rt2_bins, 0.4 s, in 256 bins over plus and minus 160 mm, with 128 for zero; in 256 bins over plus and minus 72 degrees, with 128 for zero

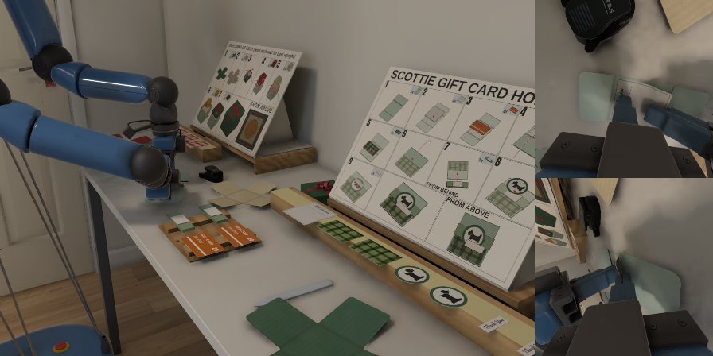R 457 -44 18, 9 84 -53, -6 -53 -85, 0. L 462 4 13, 0 0 -100, -11 -99 0, 0. Base. Camera 536 -1185 452, 14 93 -35, 99 -15 -1

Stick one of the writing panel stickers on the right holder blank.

0 128 129 129 128 128 128 230 128 128 126 128 128 128 255 128 128 128
